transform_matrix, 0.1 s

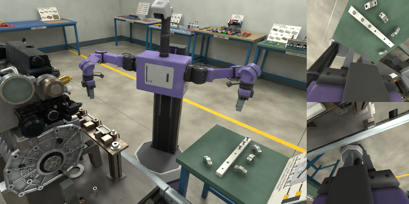R 320 -409 176, 0 0 -100, -50 -86 0, 30. L 188 510 256, 3 -5 -100, 100 8 2, 27. Base. Camera 1277 435 823, -81 -33 -49, -39 92 3
right matrix: 0.864 -0.504 -0.002 0.320 -0.504 -0.864 0.004 -0.409 -0.004 -0.003 -1.000 0.176; gripper: 0.030
left matrix: -0.083 0.996 0.027 0.188 0.995 0.084 -0.046 0.510 -0.048 0.023 -0.999 0.256; gripper: 0.027
base: 0.000 0.000 0.000

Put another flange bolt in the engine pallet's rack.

right matrix: 0.864 -0.504 -0.002 0.319 -0.504 -0.864 0.005 -0.411 -0.004 -0.004 -1.000 0.175
left matrix: -0.083 0.996 0.026 0.190 0.995 0.084 -0.046 0.509 -0.048 0.022 -0.999 0.255
base: -0.002 0.000 0.023
